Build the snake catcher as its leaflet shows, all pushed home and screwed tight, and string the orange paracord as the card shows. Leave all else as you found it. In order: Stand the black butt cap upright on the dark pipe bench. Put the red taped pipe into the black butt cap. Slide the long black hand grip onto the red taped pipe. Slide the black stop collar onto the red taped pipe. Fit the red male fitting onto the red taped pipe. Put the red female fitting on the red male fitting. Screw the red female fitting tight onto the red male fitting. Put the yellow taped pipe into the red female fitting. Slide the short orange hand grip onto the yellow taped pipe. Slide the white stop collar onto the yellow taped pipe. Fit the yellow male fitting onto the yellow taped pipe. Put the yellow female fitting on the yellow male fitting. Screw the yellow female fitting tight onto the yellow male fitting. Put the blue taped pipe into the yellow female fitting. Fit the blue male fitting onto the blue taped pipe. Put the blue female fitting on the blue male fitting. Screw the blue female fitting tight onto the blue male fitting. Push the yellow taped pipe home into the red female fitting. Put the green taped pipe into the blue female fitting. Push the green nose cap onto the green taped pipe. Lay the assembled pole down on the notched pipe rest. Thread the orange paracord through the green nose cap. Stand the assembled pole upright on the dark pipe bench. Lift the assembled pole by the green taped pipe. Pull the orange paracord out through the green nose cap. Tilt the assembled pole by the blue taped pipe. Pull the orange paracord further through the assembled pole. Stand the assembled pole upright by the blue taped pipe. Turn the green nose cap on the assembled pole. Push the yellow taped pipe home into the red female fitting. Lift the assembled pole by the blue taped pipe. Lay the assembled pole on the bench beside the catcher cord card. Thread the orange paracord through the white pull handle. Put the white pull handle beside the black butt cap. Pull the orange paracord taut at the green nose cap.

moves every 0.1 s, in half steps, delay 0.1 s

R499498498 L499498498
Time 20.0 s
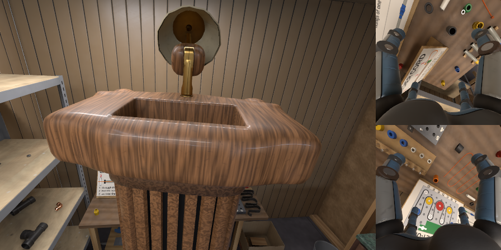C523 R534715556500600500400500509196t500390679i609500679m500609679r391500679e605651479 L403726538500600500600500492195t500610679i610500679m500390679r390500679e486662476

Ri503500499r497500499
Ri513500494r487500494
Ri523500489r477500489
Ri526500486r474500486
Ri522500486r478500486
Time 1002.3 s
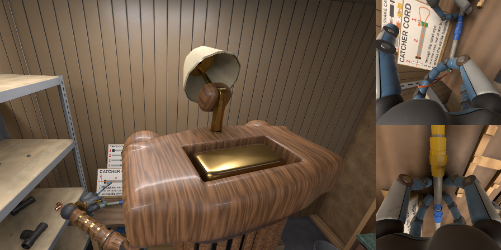C523 R415776513500600500448500414050t500465678i535500679m500534678r465500678e508666483 L363746484516553583589529465000t500507663i621500674m500492662r379500674e447719384

R505456498 L504494479496502519500
R511448500e516488532 L503492472492502526500
R522434501e532490547 L502494466490502531500
R538420501497502499500e551492556 L503494463490502533500
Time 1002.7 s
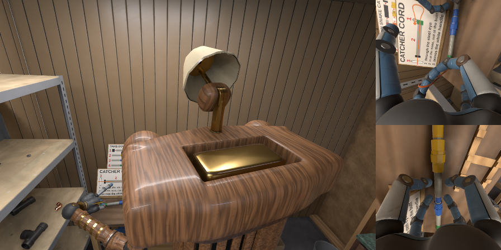C523 R416766513500600500448500414050t500465678i535500679m500534678r465500678e517666493 L362745479507559580583542462000t500507663i621500674m500492662r379500674e455720385

R561426504497508499500 L507500462489504535500
R582442507499514498500 L512508458488506536500
R598466509499520498500 L516518453486506533500
R605486510497524499500e599532530 L522526451487506530500e566500521
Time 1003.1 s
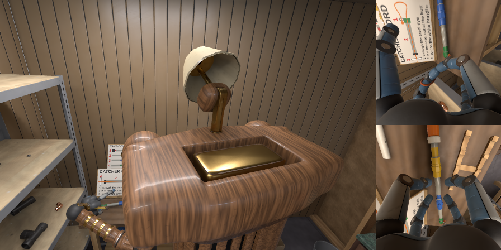C523 R428752514500600501444500417050t500465678i535500679m500534678r465500678e532668503 L363747471495565576569557456000t500507663i621500674m500492663r379500674e464721386

R610498510497526499500e599534521 L524534450487506530500
R610500510497528497500e599536511 L524536450486506528500
R610500510498528496500e596536503 L524538456485506526500
R610500510499528498500e595534497 L520538461487506525500
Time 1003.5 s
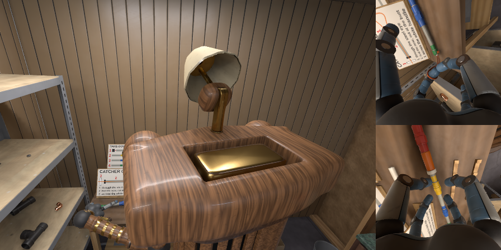C523 R451750516499600500428499430050t500465678i535500679m500534678r465500678e556676508 L367754460483569570552567447000t500507663i621500674m500492663r379500674e480721391

R610502510499528498500 L510536487489506520500
R608502511498526496500 L495532518490506513500
R607502509498526496500 L485530535491504509500
R608500511499528498500 L483530540491504509500
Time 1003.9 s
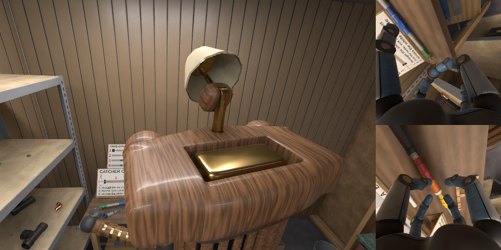C523 R475750519499600500415499447050t500465678i535500679m500534678r465500678e579684505 L368762457476571566539569439000t500507663i621500674m500492663r379500674e487719392

R610500510499528498500e590524471 L484530538492504508500
R610500510498528496500e587518470 L486526537492502508500
R610500510498528496500e582516463 L489522529494502507500
R608500511499528498500 L493516523496502506500
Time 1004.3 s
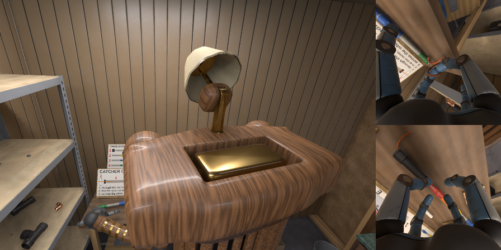C523 R499750521499600500406499466050t500465678i535500679m500534678r465500678e600691497 L364769466473574562533567434000t500507663i621500674m500492663r379500674e482721390

R605502510499526498500 L495508513
R601502510498526496500
R582500507498522496500
R559500504499514498500
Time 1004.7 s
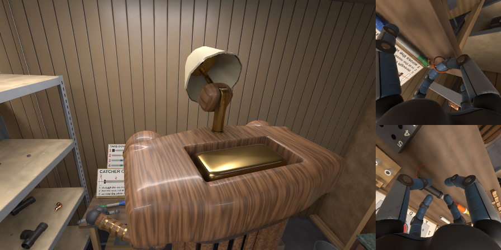C523 R521750523499600500401499486050t500465678i535500679m500534678r465500678e618694486 L362772469472574561530567432000t500507663i621500674m500492663r379500674e480721390

R534502502499508498500
hold
hold
hold
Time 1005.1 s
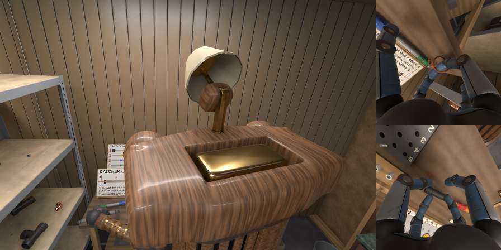C523 R530751524499600500400499493050t500465678i535500679m500534678r465500678e624695482 L363772469472574561530567432000t500507663i621500674m500492663r379500674e480721390

R501498497
hold
hold
L499500498
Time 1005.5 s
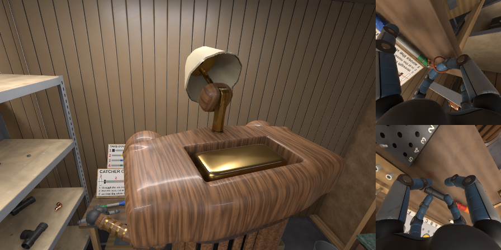C523 R530751524500600500400500493050t500465678i535500679m500534678r465500678e624695482 L362772469472574561530567432000t500507663i621500674m500492663r379500674e480721390

R499498498
hold
hold
Rr500500501
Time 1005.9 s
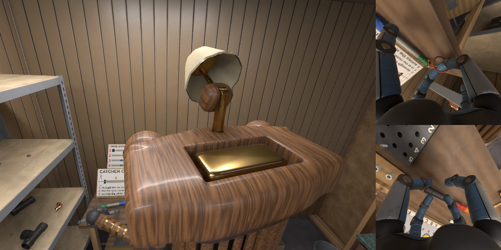C523 R530751524500600500400500493050t500465678i535500679m500534678r465500678e624695482 L362772469472574561530567432000t500507663i621500674m500492663r379500674e480721390

Rt500494503i509500503m500506503r491500504
Rt500474507i540500507m500527507r468500508
Rt500447506i573500500m500553505r422500498
Rt500441499i593500481m500565498r403500478
Rt500454494i574500473m500551493r431500479
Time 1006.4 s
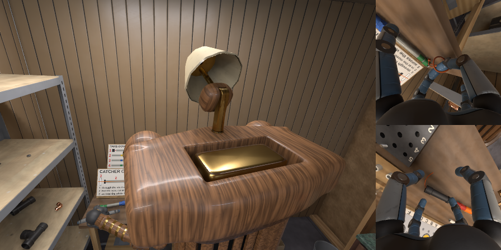C523 R530751524500600500400500493123t500427686i585500685m500569686r415500686e624695482 L362772469472574561530567432000t500507663i621500674m500492663r379500674e480721390

Rt500473493m500529493
Rt500486496i518500487r484500489
Ri507500494m500504499r488500491
hold
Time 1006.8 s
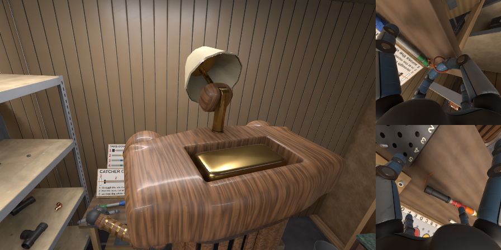C523 R530750524500600500400500493196t500390679i644500659m500609679r360500662e624695482 L362772469472574561530567432000t500507663i621500674m500492663r379500674e480721390

Rt500510500m500496500 Lt500497498i501500500m500505497r499500500
Rt500516500m500490500 L501498497497502499500t500506501i508500496m500496500r492500496
Rt500513500m500488500 L501498497495502498500t500519504i518500489m500481504r484500491
Rt500509500m500489500 L502498499492502497500t500524504i522500484m500472505r484500489
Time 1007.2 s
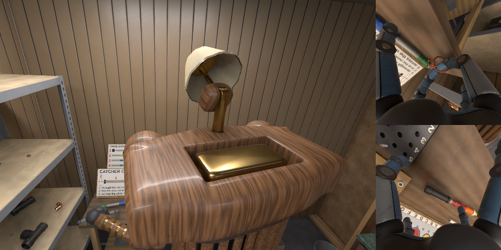C523 R530751524500600500400500493182t500401679i646500658m500602679r354500658e624695482 L362772469473575560530566431000t500510663i625500673m500491662r375500673e479721390

Rt500505500m500489500 L502498499489502496500t500520503i516500488m500475505r485500489
Rt500505500m500488500 L503496501487504495500t500514501i510500492m500485502r489500491
Rt500505500m500488500 L503496503484504494500t500508501r492500493
Rt500506500m500488500 L503496503483504492500t500504500
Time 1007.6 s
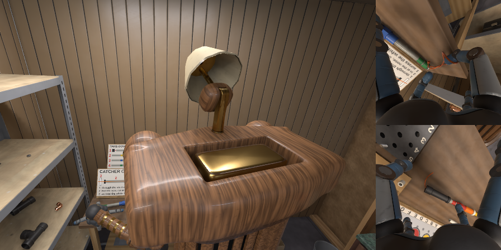C523 R530751524500600500400500493161t500408679i646500657m500588679r354500658e624695482 L363772469477581554531558425051t500535667i645500658m500464667r357500660e475721389

Rt500507500m500488500 L503494501483506492500
Rt500508500m500488500 L503494501482506493500
Rt500508500m500488500 L504496500482504493500
Rt500508500m500488500 L505496502483504492500
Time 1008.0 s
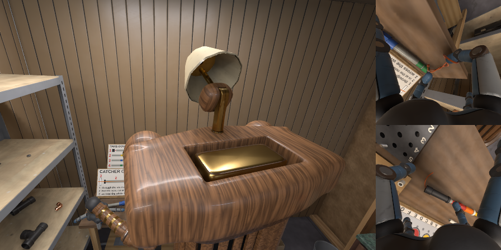C523 R530750524500600500400500493138t500417679i646500657m500574679r354500658e624695482 L364771469483589543531546417055t500537667i646500657m500463667r354500657e467721388

Rt500508500m500488500 L503496503483506492500
Rt500508500m500488500 L503496501486506493500
Rt500508500m500488500 L503498501489504494500
Rt500511500m500488500 L503498501492502497500
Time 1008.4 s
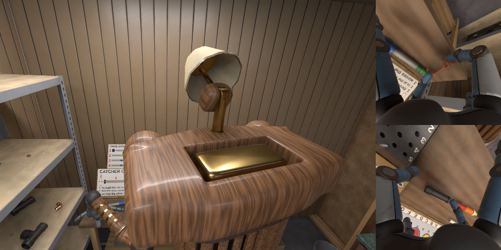C523 R529751524500600500400500493114t500427679i646500657m500560679r354500658e624695482 L365771470489594532530534411055t500537667i646500657m500463667r354500657e458721387

Rt500512500m500488500 L502494499495500498500
Rt500512500m500488496 L504488498
Rt500512500m500488491 L504478500
Rt500512500m500489488 L507466501
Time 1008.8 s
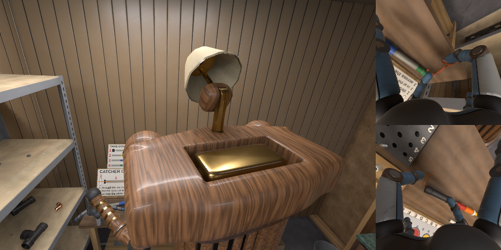C523 R529750524500600500400500493081t500443679i646500657m500543675r354500658e624695482 L365769470490595529530531410055t500537667i646500657m500463667r354500657e454720387

Rt500512499m500488488 L509456500
Rt500512494m500488492 L510450502
Rt500512490m500489496 L511448504
Rt500510488m500491498 L508450503
